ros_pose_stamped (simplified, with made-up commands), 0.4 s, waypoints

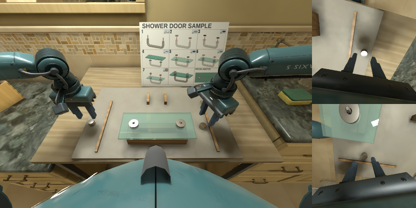R 379 -183 79, -1 0 -100, 93 37 -1, 42. L 394 256 74, 0 0 -100, 0 100 0, 41. Base. Head 0 48. Camera 108 0 451, 67 0 -74, 0 -100 0
right_pose: {position: {x: 0.3789, y: -0.1834, z: 0.0795}, orientation: {x: -0.562, y: -0.827, z: 0.002, w: 0.004}}
right_gripper: {position: 0.0417}
left_pose: {position: {x: 0.3941, y: 0.2558, z: 0.0737}, orientation: {x: -0.002, y: -1.000, z: 0.000, w: 0.001}}
left_gripper: {position: 0.0413}
base: {forward: 0.0000, left: 0.0000, turn_left: 0.000}
head: {pan: -0.002, tilt: 0.836}

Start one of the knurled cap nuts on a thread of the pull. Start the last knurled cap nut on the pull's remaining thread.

right_pose: {position: {x: 0.3793, y: -0.1833, z: 0.0292}, orientation: {x: -0.572, y: -0.820, z: 0.003, w: 0.000}}
left_pose: {position: {x: 0.3951, y: 0.2569, z: 0.0287}, orientation: {x: -0.002, y: -1.000, z: 0.000, w: 0.001}}
base: {forward: -0.0002, left: 0.0000, turn_left: 0.000}
